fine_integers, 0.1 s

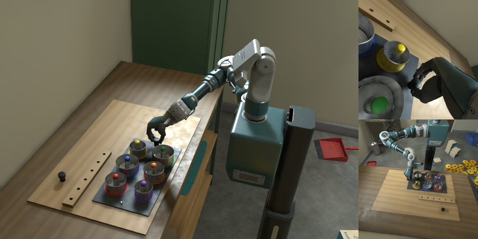R 462 -225 49, 0 -6 -100, 97 -24 2, 21, tips 15 27 124, 23 63 125, 6 62 125, -10 43 56, -22 42 51. Base. Camera 20 1081 1135, 21 -79 -58, -96 -28 4
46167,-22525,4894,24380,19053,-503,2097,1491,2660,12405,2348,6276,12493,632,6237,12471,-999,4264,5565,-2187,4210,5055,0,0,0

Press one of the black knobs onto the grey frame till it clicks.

46036,-22518,3732,24388,19050,-508,551,1685,5090,11594,2157,5091,12095,588,5150,11985,-1014,4286,5546,-2149,4210,5046,-6,1,3
